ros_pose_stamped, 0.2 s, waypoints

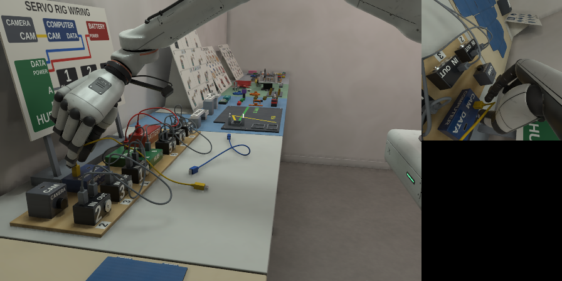R 862 89 85, 48 3 -88, -1 100 3, 3, tips 30 46 177, 30 88 178, 8 53 98, -14 52 85, -30 52 79. Base. Camera 402 775 344, 21 -94 -28, -98 -22 1
pose: {position: {x: 0.8619, y: 0.0889, z: 0.0852}, orientation: {x: -0.001, y: 0.969, z: 0.017, w: 0.248}}
gripper: {position: 0.0030}
thumb: {thumb_x: 0.0299, thumb_y: 0.0457, thumb_z: 0.1769}
index: {index_x: 0.0297, index_y: 0.0876, index_z: 0.1780}
middle: {middle_x: 0.0079, middle_y: 0.0525, middle_z: 0.0977}
ring: {ring_x: -0.0139, ring_y: 0.0522, ring_z: 0.0851}
little: {little_x: -0.0300, little_y: 0.0522, little_z: 0.0794}
base: {forward: 0.0000, left: 0.0000, turn_left: 0.000}

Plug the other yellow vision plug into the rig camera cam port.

pose: {position: {x: 0.8560, y: 0.0887, z: 0.1240}, orientation: {x: -0.001, y: 0.969, z: 0.017, w: 0.248}}
gripper: {position: 0.0034}
thumb: {thumb_x: 0.0300, thumb_y: 0.0457, thumb_z: 0.1777}
index: {index_x: 0.0298, index_y: 0.0881, index_z: 0.1786}
middle: {middle_x: 0.0079, middle_y: 0.0526, middle_z: 0.0977}
ring: {ring_x: -0.0140, ring_y: 0.0515, ring_z: 0.0857}
little: {little_x: -0.0291, little_y: 0.0523, little_z: 0.0794}
